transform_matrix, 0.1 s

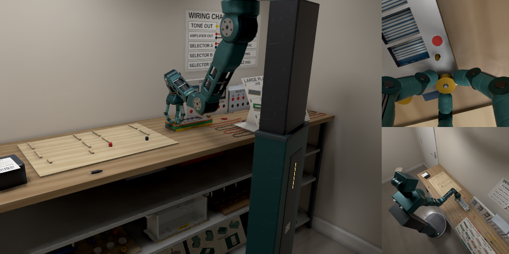R 513 -184 58, 0 0 -100, -44 90 -1, 24, tips 0 -20 153, 17 10 152, -18 10 152. Base. Camera -476 1026 503, 57 -77 -29, -80 -60 2
matrix: -0.900 -0.435 0.002 0.513 -0.435 0.900 -0.005 -0.184 0.000 -0.005 -1.000 0.058; gripper: 0.024; thumb: 0.000 -0.020 0.153; index: 0.017 0.010 0.152; middle: -0.018 0.010 0.152
base: 0.000 0.000 0.000

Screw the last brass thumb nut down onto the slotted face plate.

matrix: -0.899 -0.438 0.003 0.513 -0.438 0.899 -0.005 -0.184 0.000 -0.006 -1.000 0.058; gripper: 0.017; thumb: 0.000 -0.017 0.152; index: 0.014 0.008 0.152; middle: -0.016 0.009 0.152
